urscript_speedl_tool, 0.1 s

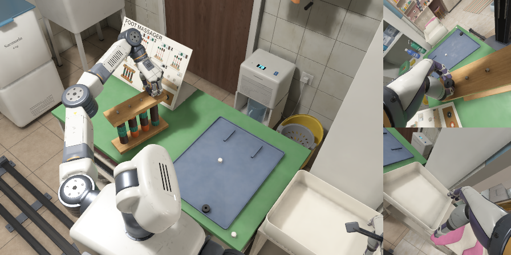R 485 914 372, 0 100 0, 48 0 88, 96, tips 15 -12 123, 21 106 124, 4 106 125, -13 107 122, -28 104 102. L -159 966 1014, 1 100 0, -76 1 66, 22, tips 16 -27 124, 24 -63 125, 6 -65 125, -10 -43 56, -22 -42 51. Base. Camera 1186, 0 76 65, 100 0 0

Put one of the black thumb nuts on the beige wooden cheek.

speedl(in_tool([0.000, 0.000, 0.000, 0.00, 0.00, 0.00]), a=5) # right
rq_move(0) # right
set_thumb([0.000, 0.000, 0.000]) # right
set_index([0.000, 0.000, 0.000]) # right
set_middle([0.000, 0.000, 0.000]) # right
set_ring([0.000, 0.000, 0.000]) # right
set_little([0.000, 0.000, 0.000]) # right
speedl(in_tool([0.001, -0.005, -0.008, -0.02, 0.00, 0.07]), a=5) # left
rq_move(238) # left
set_thumb([0.000, 0.000, 0.000]) # left
set_index([0.000, 0.000, 0.000]) # left
set_middle([0.000, 0.000, 0.000]) # left
set_ring([0.000, 0.000, 0.000]) # left
set_little([0.000, 0.000, 0.000]) # left
set_base([0.000, 0.000, 0.00])
